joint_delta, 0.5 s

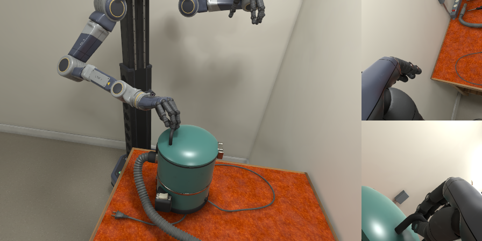R joints 85 38 -99 93 -5 3 29, 589 -235 309, 80 9 -60, 53 36 76, 0, tips 15 37 125, 20 49 123, 5 55 126, -13 55 122, -28 51 110. L joints 41 103 -50 101 77 -108 56, 468 154 597, 0 0 -100, -100 0 0, 96, tips 15 12 123, 21 -106 124, 4 -106 125, -13 -107 122, -28 -104 102. Torso joints 765. Camera 1046 -610 730, -63 54 -56, 61 79 8

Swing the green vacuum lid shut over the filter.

R505509492507507492507507t500496500i500504501m499505501r500504500l500504500
